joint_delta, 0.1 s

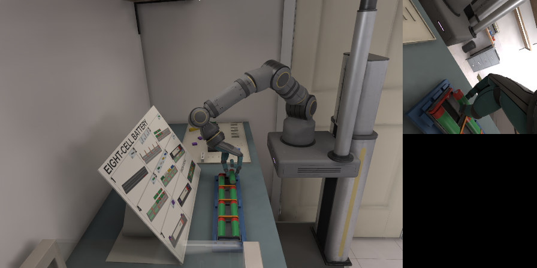R joints -49 44 -19 72 43 94 -161, 356 335 916, 1 26 -97, -100 2 0, 6, tips 11 25 105, 13 50 106, 6 38 55. Torso joints 511. Base. Camera 373 1068 1389, 10 -91 -41, -100 -8 -6

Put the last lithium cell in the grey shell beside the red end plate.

R499495499513503491503494t500508498i501492497m500500499 B500500500
